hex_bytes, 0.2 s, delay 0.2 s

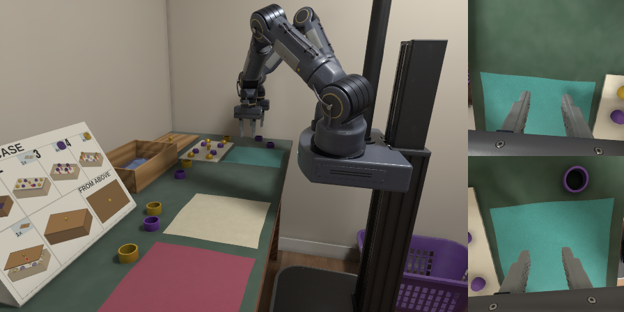R 117 324 1474, -1 100 -1, 97 0 -24, 40. L 62 324 1260, 0 100 -1, -97 0 24, 39. Base. Camera 464, 1 32 95, 100 -2 0

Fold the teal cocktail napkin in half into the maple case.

86783A802800800800AAE79F7C4809800800800AC8800800800
